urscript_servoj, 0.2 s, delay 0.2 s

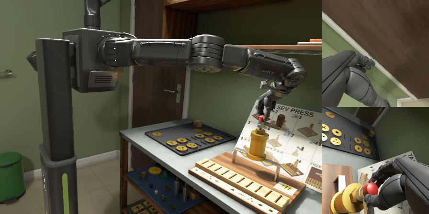R joints 99 69 -113 49 139 -74 -84, 508 -537 1094, -1 0 -100, 59 81 -1, 19, tips 13 23 104, 20 54 105, 5 54 105, -8 34 53, -18 33 47. L joints 116 129 -84 117 77 -64 10, 294 607 1241, 31 14 -94, -85 -40 -34, 81, tips 13 10 103, 18 -89 104, 3 -90 105, -11 -90 102, -24 -88 86. Torso joints 841. Base. Camera -287 -917 1304, 60 76 -24, 79 -60 6
servoj([1.7280, 1.2112, -1.9751, 0.8581, 2.4287, -1.2981, -1.4582]) # right
rq_move(196) # right
set_thumb([0.013, 0.023, 0.104]) # right
set_index([0.020, 0.054, 0.105]) # right
set_middle([0.005, 0.054, 0.105]) # right
set_ring([-0.008, 0.034, 0.053]) # right
set_little([-0.018, 0.033, 0.047]) # right
servoj([2.0216, 2.2593, -1.4682, 2.0416, 1.3376, -1.1222, 0.1781]) # left
rq_move(0) # left
set_thumb([0.013, 0.010, 0.103]) # left
set_index([0.018, -0.089, 0.104]) # left
set_middle([0.003, -0.090, 0.105]) # left
set_ring([-0.011, -0.090, 0.102]) # left
set_little([-0.024, -0.088, 0.086]) # left
set_torso([0.841])
set_base([0.000, 0.000, 0.0000])

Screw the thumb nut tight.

servoj([1.9025, 1.4677, -2.0377, 1.4076, 1.7981, -0.8229, -0.2905]) # right
rq_move(243) # right
set_thumb([0.014, 0.036, 0.101]) # right
set_index([0.019, 0.047, 0.103]) # right
set_middle([0.005, 0.047, 0.102]) # right
set_ring([-0.008, 0.034, 0.050]) # right
set_little([-0.017, 0.033, 0.045]) # right
servoj([2.0212, 2.2586, -1.4683, 2.0422, 1.3368, -1.1224, 0.1795]) # left
